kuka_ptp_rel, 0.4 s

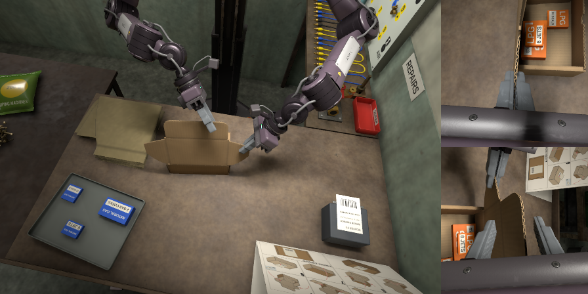R joints 39 19 -40 94 -57 -37 0, 577 58 266, 46 59 -67, 76 14 64, 50. L joints 45 44 -48 81 -64 -6 22, 583 162 172, 26 -54 -80, -97 -17 -20, 2. Torso joints 891. Base. Camera 968 143 857, -48 -7 -87, -19 98 3

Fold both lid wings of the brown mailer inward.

R: PTP_REL {A1 -4.57, A2 2.77, A3 -0.84, A4 5.62, A5 2.39, A6 -1.15, A7 -0.09}
L: PTP_REL {A1 0.03, A2 -0.05, A3 0.00, A4 -0.15, A5 -0.02, A6 0.04, A7 -0.08}
L: GRIP(0.1)
